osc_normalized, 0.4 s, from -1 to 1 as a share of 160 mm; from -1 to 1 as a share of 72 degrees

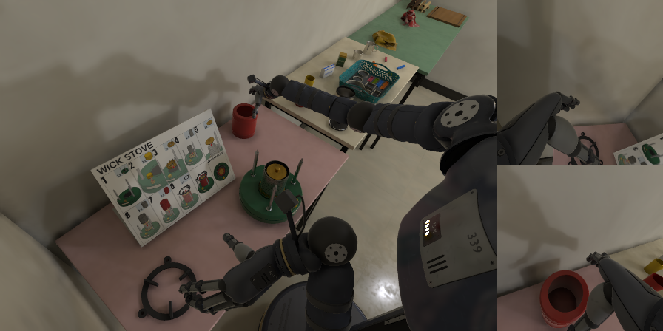R 598 -643 905, 31 12 -94, 35 -94 0, 96, tips 13 -36 107, 21 129 107, 3 130 108, -13 131 105, -30 122 87. L 468 111 1135, 74 -20 -64, -26 -97 0, 96, tips 15 12 123, 21 -106 124, 4 -106 125, -13 -107 122, -28 -104 102. Camera 393 261 1621, 12 -63 -77, -95 -30 10

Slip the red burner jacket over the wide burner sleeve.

[0.069, 0.036, -0.164, 0.002, -0.007, 0.000, -0.99, 0.004, 0.033, 0.031, 0.000, -0.040, 0.035, 0.003, -0.048, 0.039, 0.000, -0.058, 0.046, 0.013, -0.064, 0.063, 0.000, 0.000, 0.000, 0.000, 0.000, 0.000, -1.00, 0.000, 0.000, 0.000, 0.000, 0.000, 0.000, 0.000, 0.000, 0.000, 0.000, 0.000, 0.000, 0.000, 0.000, 0.000]
